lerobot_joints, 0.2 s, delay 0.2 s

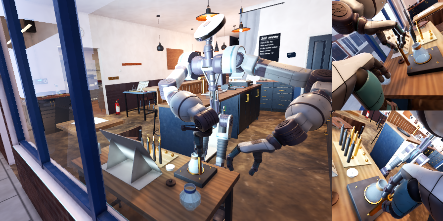R joints 83 -13 -95 51 98 -112 -147, 569 218 911, -4 -3 -100, -82 -57 5, 6, tips 22 44 152, 34 70 155, 9 71 154. L joints 31 74 -43 94 128 -44 -78, 568 432 891, 13 -23 -96, -47 84 -26, 68, tips 21 -14 153, 34 -102 155, 9 -102 154. Torso joints 554. Base. Camera 1310 658 1338, -73 -65 -22, -65 76 -6
{"right_j1.pos": 82.7, "right_j2.pos": -12.7, "right_j3.pos": -95.3, "right_j4.pos": 51.1, "right_j5.pos": 98.4, "right_j6.pos": -112.3, "right_j7.pos": -146.7, "right_grip.pos": 5, "right_thumb_x.pos": 21.8, "right_thumb_y.pos": 43.9, "right_thumb_z.pos": 152.4, "right_index_x.pos": 33.5, "right_index_y.pos": 69.7, "right_index_z.pos": 154.6, "right_middle_x.pos": 9.2, "right_middle_y.pos": 70.8, "right_middle_z.pos": 154.1, "left_j1.pos": 31.3, "left_j2.pos": 74.1, "left_j3.pos": -42.9, "left_j4.pos": 93.5, "left_j5.pos": 128.1, "left_j6.pos": -43.7, "left_j7.pos": -78.0, "left_grip.pos": 57, "left_thumb_x.pos": 21.3, "left_thumb_y.pos": -14.0, "left_thumb_z.pos": 153.2, "left_index_x.pos": 33.6, "left_index_y.pos": -102.0, "left_index_z.pos": 154.6, "left_middle_x.pos": 8.7, "left_middle_y.pos": -102.2, "left_middle_z.pos": 154.5, "t1.pos": 553.8, "forward.pos": 0.0, "left.pos": 0.0, "turn_left.pos": 0.0}

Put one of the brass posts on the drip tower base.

{"right_j1.pos": 81.9, "right_j2.pos": -12.9, "right_j3.pos": -95.6, "right_j4.pos": 50.3, "right_j5.pos": 97.4, "right_j6.pos": -111.7, "right_j7.pos": -147.1, "right_grip.pos": 0, "right_thumb_x.pos": 22.8, "right_thumb_y.pos": 59.7, "right_thumb_z.pos": 147.0, "right_index_x.pos": 32.5, "right_index_y.pos": 63.2, "right_index_z.pos": 151.6, "right_middle_x.pos": 8.0, "right_middle_y.pos": 63.9, "right_middle_z.pos": 150.4, "left_j1.pos": 31.3, "left_j2.pos": 74.1, "left_j3.pos": -42.9, "left_j4.pos": 93.5, "left_j5.pos": 128.1, "left_j6.pos": -43.7, "left_j7.pos": -78.0, "left_grip.pos": 57, "left_thumb_x.pos": 21.3, "left_thumb_y.pos": -14.1, "left_thumb_z.pos": 153.3, "left_index_x.pos": 33.6, "left_index_y.pos": -102.2, "left_index_z.pos": 154.6, "left_middle_x.pos": 8.6, "left_middle_y.pos": -102.2, "left_middle_z.pos": 154.5, "t1.pos": 554.0, "forward.pos": 0.0, "left.pos": 0.1, "turn_left.pos": 0.0}
